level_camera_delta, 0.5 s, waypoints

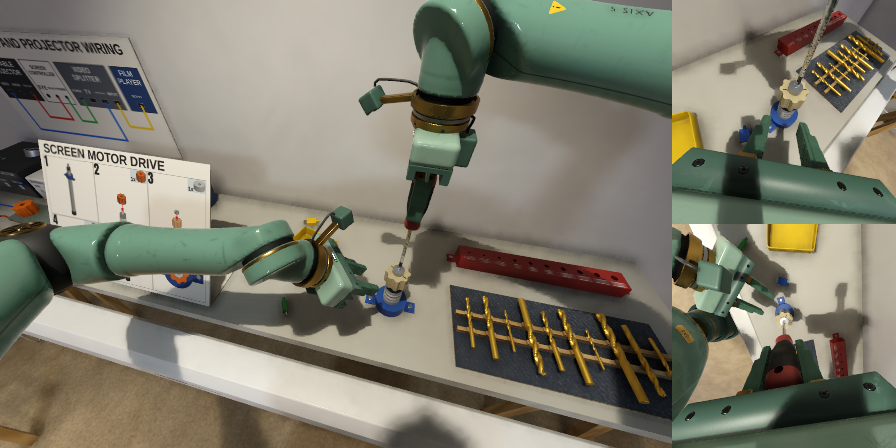R 118 245 299, 0 100 -1, 29 1 96, 32. L 53 403 277, 67 69 28, 39 0 -92, 37. Base. Camera 524, 0 69 72, 100 0 0

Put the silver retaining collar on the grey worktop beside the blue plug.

R500507499500431501468 L499500499 B500500500
